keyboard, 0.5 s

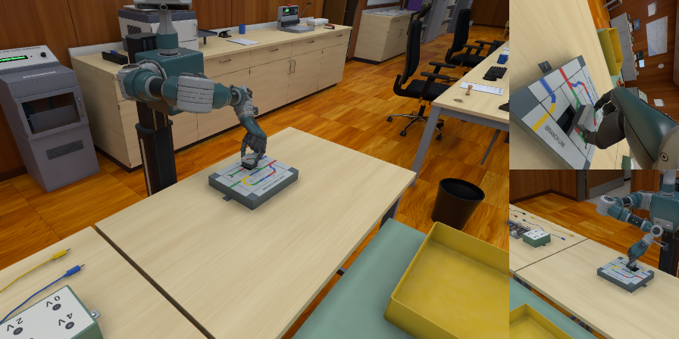R 5 576 1016, -27 86 -42, 84 0 -55, 27, tips 16 19 125, 15 75 125, 7 45 62, -10 43 56, -22 42 51. Base. Camera 1515, 2 53 85, 100 -4 0

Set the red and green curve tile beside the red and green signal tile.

> a2 f5 w17 e7 x15
